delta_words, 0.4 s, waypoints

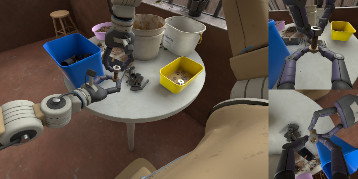R -64 296 358, -19 98 -3, -93 -19 -32, 22, tips 0 -19 145, 0 19 146. L -78 350 353, 51 31 80, 84 2 -54, 20, tips 0 20 146, 0 -17 145. Camera 449, 0 76 65, 100 0 0

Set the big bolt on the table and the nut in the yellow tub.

R right 0 tipaway 4 ccw 21 close 15t500513495i500482492 L up 1 tipaway 0 close 15t500477490i500530485
